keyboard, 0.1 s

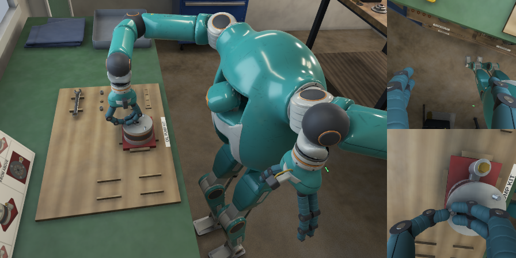R -184 733 767, 0 100 -1, 92 0 38, 2, tips 0 -11 129, 12 8 131, -12 8 131. L 238 557 358, -1 100 -1, -43 0 90, 126, tips 0 75 145, 12 -74 147, -12 -74 147. Base. Camera 822, 5 69 72, 100 -7 0

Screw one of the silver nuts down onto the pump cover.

R> w1 e12 x2 thumb 0 1 -1
